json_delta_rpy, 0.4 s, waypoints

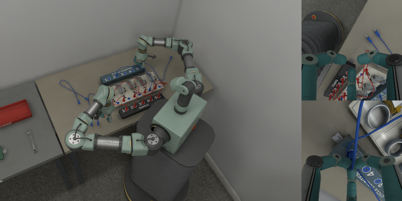R 528 -379 75, 1 1 -100, 8 100 1, 2, tips 0 -10 130, 8 5 130, -7 4 129. L 382 168 186, 1 0 -100, 81 58 0, 24, tips 0 20 133, 17 -10 132, -17 -10 133. Base. Camera -176 767 1540, 26 -52 -81, -81 -58 11

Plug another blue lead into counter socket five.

{"right": {"position": {"x": -0.7, "y": 0.3, "z": -17.0}, "rotation": {"roll": 0.0, "pitch": 0.3, "yaw": 0.0}, "grip": 0.00, "thumb": {"thumb_x": 0.0, "thumb_y": 6.0, "thumb_z": -3.0}, "index": {"index_x": -8.0, "index_y": -5.0, "index_z": -5.0}, "middle": {"middle_x": 7.0, "middle_y": -4.0, "middle_z": -4.0}}, "left": {"position": {"x": 1.2, "y": -0.3, "z": -0.4}, "rotation": {"roll": 0.0, "pitch": 0.1, "yaw": 0.0}, "thumb": {"thumb_x": 0.0, "thumb_y": 0.2, "thumb_z": 0.1}, "index": {"index_x": 0.0, "index_y": -0.3, "index_z": 0.7}, "middle": {"middle_x": -0.2, "middle_y": -0.2, "middle_z": 0.2}}}
